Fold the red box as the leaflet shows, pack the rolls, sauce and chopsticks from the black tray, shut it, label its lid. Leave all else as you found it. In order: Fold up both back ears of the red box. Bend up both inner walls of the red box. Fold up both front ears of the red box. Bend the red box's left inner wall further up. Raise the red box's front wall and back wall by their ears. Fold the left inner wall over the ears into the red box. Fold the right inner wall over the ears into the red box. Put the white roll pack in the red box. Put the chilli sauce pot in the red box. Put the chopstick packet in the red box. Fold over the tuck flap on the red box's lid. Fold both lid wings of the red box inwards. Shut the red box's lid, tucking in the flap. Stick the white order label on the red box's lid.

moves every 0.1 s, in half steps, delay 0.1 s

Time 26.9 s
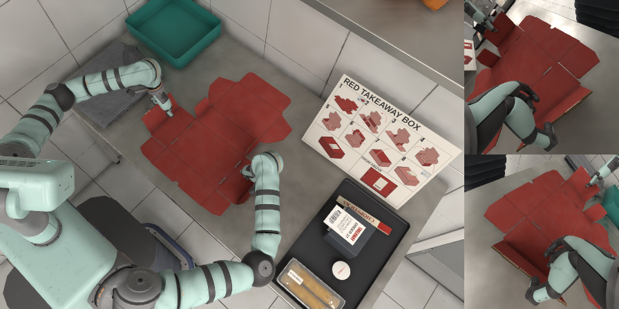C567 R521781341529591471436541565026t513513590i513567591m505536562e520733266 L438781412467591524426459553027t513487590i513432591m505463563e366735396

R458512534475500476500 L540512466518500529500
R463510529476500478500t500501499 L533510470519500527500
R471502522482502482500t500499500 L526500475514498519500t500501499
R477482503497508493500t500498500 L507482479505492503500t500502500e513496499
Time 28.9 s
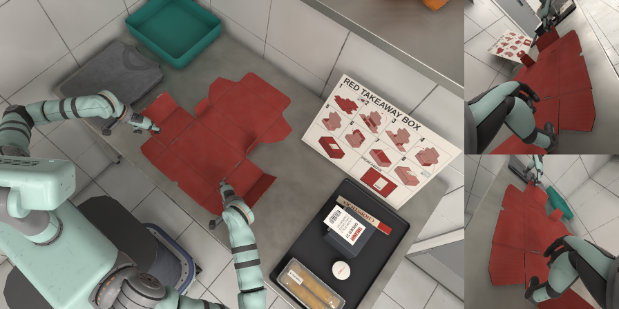C567 R499782327499600506478494597027t513512590i513567591m505536562e515744230 L428782388507600500400506506028t513489590i513432591m505463563e330747383

R498558498 L500560498
R500532500 L498532498
R498508498 L498508498
hold
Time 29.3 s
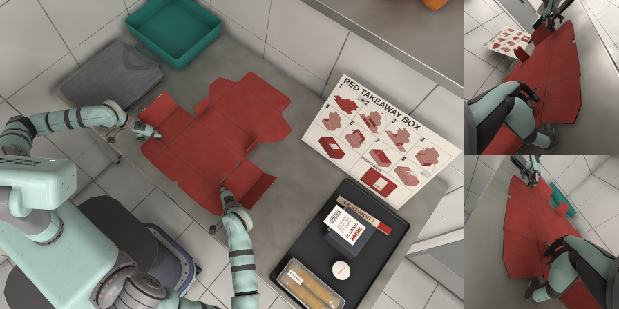C567 R499795327498600508480492598027t513512590i513567591m505536562e510751228 L427795388508600500400508504028t513489590i513432591m505463563e329754377

hold
R500502500 L500502500
R500508500 L500506500
R500508500 L500508500
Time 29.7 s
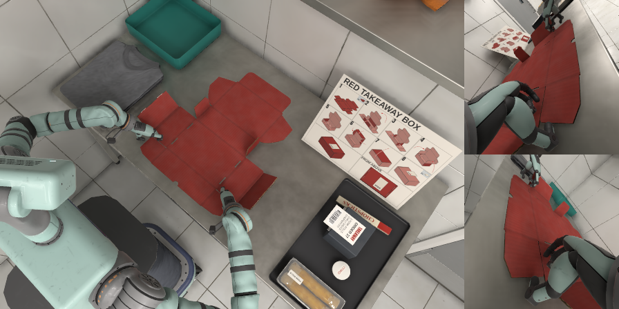C567 R499796327498600508480492598027t513512590i513567591m505536562e509752228 L427796388508600500400508505028t513489590i513432591m505463563e329755377

R500506498 L498508498
R498504498 L498504498
L500498498
R493498503t500499500 L505498495
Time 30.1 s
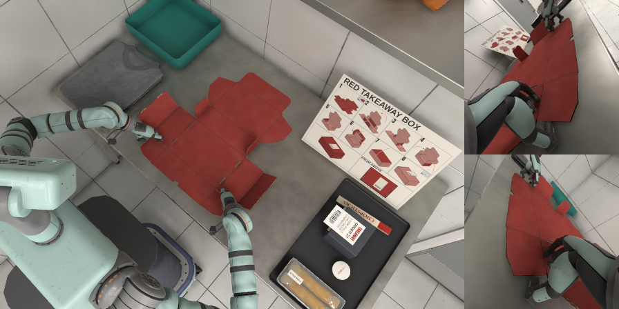C567 R499798327498600508480492598027t513512590i513567591m505536562e509752228 L427798388508600500400508505028t513489590i513432591m505463563e329755376

R490498508 L510498492
R488498510 L511498488
R485496511t501500500 L511496486
R488490510 L510490490
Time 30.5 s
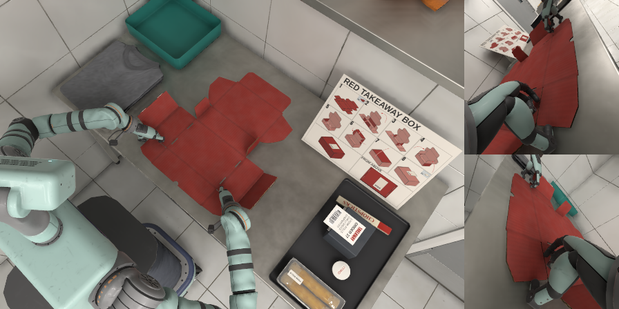C567 R497797328499600508480492598030t510509591i513567591m505536562e509753229 L429797386508600500400508505031t510491591i513432591m505463563e331756376

R490484506t505503499 L508484493t505497499
R491476504502502500500t507505498 L506476491t507496498
R489472504e499502506 L506472489t508495498
R487472505t509506497 L509472488t509494497
